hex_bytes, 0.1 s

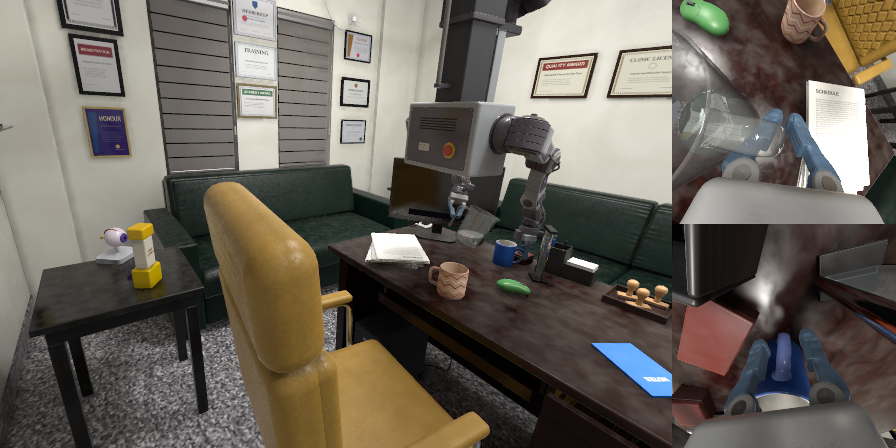R 793 510 1235, 0 100 0, -23 0 -97, 34. L 517 377 1303, -22 74 -64, -97 -13 19, 4. Base. Camera 578, 1 32 95, 100 -4 0

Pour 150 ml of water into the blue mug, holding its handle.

800800800800800800DF381B79F7DF7857FE786FF3800800800
